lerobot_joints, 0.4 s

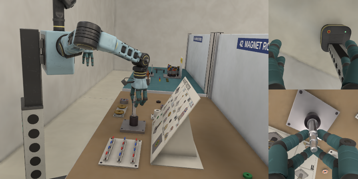R joints 15 105 -30 119 97 -69 -66, 362 -416 977, 2 3 -100, 5 100 3, 9, tips 18 -13 130, 19 13 131, -19 5 128, -19 -5 128. L joints 93 99 -79 136 -80 100 -52, 310 350 1076, 0 0 -100, 0 -100 0, 112, tips 19 66 131, 19 -66 131, -19 -66 131, -19 66 131. Torso joints 747. Base. Camera -156 -1408 1314, 43 87 -23, 90 -43 5
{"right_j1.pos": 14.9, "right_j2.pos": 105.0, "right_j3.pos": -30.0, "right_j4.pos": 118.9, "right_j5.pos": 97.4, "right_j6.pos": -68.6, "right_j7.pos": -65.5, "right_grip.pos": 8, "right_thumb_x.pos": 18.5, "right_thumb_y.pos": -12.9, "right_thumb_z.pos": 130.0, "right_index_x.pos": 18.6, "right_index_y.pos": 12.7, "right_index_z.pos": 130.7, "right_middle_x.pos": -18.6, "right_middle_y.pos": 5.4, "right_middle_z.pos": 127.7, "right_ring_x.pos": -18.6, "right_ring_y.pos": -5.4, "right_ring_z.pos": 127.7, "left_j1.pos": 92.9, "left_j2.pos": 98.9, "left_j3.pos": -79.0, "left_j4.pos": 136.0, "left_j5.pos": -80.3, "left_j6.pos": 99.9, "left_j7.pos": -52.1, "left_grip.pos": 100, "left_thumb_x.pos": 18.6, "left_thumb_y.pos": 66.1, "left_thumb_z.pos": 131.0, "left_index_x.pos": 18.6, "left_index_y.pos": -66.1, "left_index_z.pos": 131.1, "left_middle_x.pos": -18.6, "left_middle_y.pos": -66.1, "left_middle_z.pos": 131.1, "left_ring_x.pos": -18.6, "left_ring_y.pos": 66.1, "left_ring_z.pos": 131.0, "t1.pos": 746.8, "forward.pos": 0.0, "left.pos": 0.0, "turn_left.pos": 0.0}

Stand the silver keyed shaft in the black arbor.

{"right_j1.pos": 14.4, "right_j2.pos": 104.6, "right_j3.pos": -30.5, "right_j4.pos": 118.7, "right_j5.pos": 96.7, "right_j6.pos": -68.0, "right_j7.pos": -65.4, "right_grip.pos": 0, "right_thumb_x.pos": 18.5, "right_thumb_y.pos": -9.9, "right_thumb_z.pos": 129.0, "right_index_x.pos": 18.6, "right_index_y.pos": 7.6, "right_index_z.pos": 128.6, "right_middle_x.pos": -18.6, "right_middle_y.pos": 2.4, "right_middle_z.pos": 126.7, "right_ring_x.pos": -18.6, "right_ring_y.pos": -2.4, "right_ring_z.pos": 126.7, "left_j1.pos": 92.9, "left_j2.pos": 98.8, "left_j3.pos": -79.0, "left_j4.pos": 136.0, "left_j5.pos": -80.3, "left_j6.pos": 100.0, "left_j7.pos": -52.1, "left_grip.pos": 100, "left_thumb_x.pos": 18.6, "left_thumb_y.pos": 66.1, "left_thumb_z.pos": 131.0, "left_index_x.pos": 18.6, "left_index_y.pos": -66.1, "left_index_z.pos": 131.1, "left_middle_x.pos": -18.6, "left_middle_y.pos": -66.1, "left_middle_z.pos": 131.1, "left_ring_x.pos": -18.6, "left_ring_y.pos": 66.1, "left_ring_z.pos": 131.0, "t1.pos": 746.7, "forward.pos": -0.1, "left.pos": -0.1, "turn_left.pos": 0.0}
